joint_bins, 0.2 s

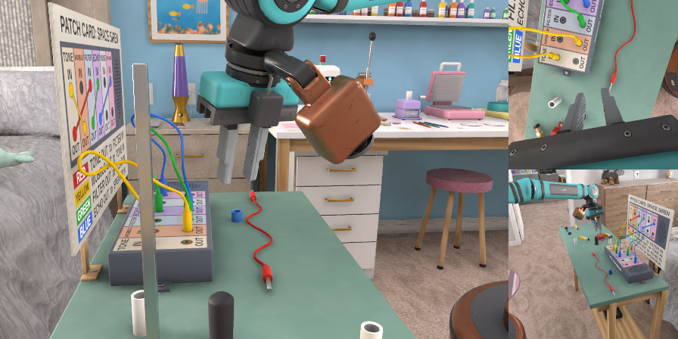R joints -33 22 78 -16 79 -89, 778 398 167, 16 -21 -96, -81 -58 -1, 27. Camera 725 934 300, 6 -97 -24, -100 -6 1

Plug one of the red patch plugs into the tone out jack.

145 121 147 182 113 133 62
